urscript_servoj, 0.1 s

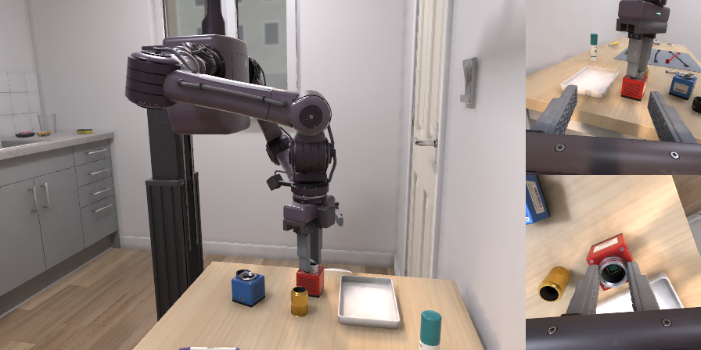R joints 51 81 -64 94 -77 -7 125, 403 -472 863, 0 0 -100, 41 91 0, 29. L joints 24 6 -73 75 -3 14 -156, 404 -284 882, 27 -96 0, -96 -27 0, 74. Torso joints 745. Camera 507 -1215 1187, -25 95 -20, 97 25 -3
servoj([0.8878, 1.4148, -1.1181, 1.6419, -1.3525, -0.1136, 2.1802]) # right
rq_move(188) # right
servoj([0.4160, 0.0968, -1.2670, 1.3148, -0.0523, 0.2436, -2.7309]) # left
rq_move(83) # left
set_torso([0.745])

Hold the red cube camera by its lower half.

servoj([0.8926, 1.4175, -1.1138, 1.6460, -1.3618, -0.1112, 2.1826]) # right
rq_move(255) # right
